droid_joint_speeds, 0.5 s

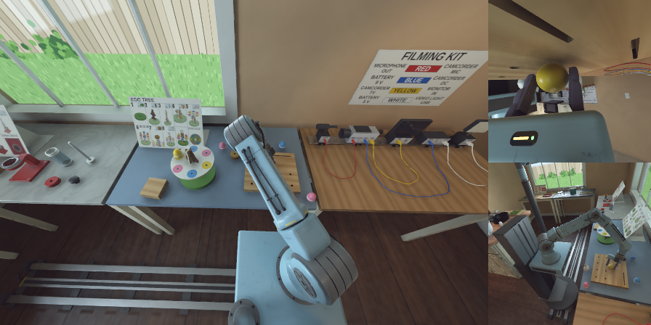R joints -34 70 -34 83 -14 71 109, 571 45 50, -31 -54 -78, 86 -51 0, 52. Torso joints 576. Base. Head 2 53. Camera 15 187 776, 61 2 -80, 4 -100 0

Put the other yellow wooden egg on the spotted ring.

[0.00, 0.00, 0.00, 0.00, 0.00, 0.00, 0.00, 0.53, 0.000, 0.000, 0.000, 0.000, 0.00, 0.00]
